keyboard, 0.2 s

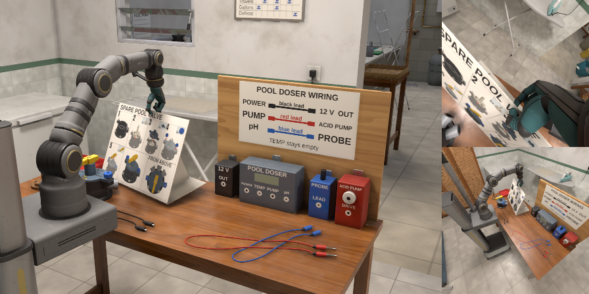R -261 452 1771, -35 86 -36, 57 50 65, 0, tips 15 32 90, 16 44 91, 5 38 53. Base. Camera 725, 0 31 95, 100 0 0

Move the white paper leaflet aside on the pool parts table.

> d10 f9 w10
